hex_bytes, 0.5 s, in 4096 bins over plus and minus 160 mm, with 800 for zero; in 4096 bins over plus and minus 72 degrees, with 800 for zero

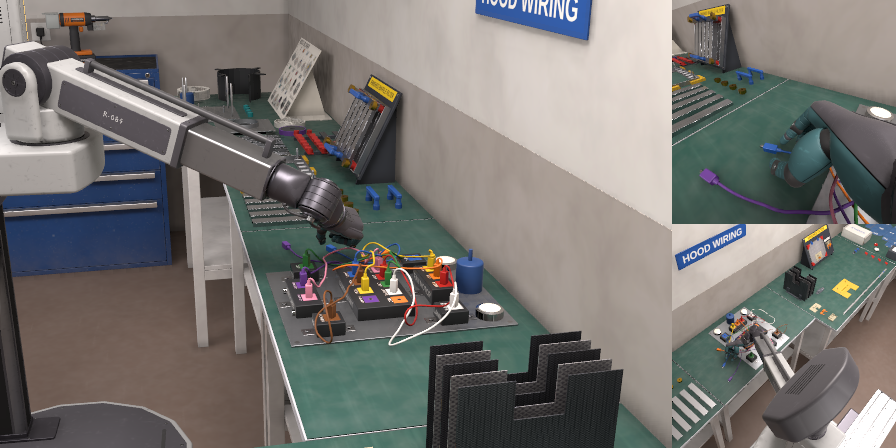R -11 631 1736, -34 77 55, 85 -1 53, 9, tips 15 27 122, 15 68 123, 6 36 87, -9 31 78, -18 33 70. Base. Camera 678, 0 33 95, 100 0 0

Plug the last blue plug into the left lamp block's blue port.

8278A48F98318017C7E947FB8157FB8017E37F9800800800800800800800800800800800800
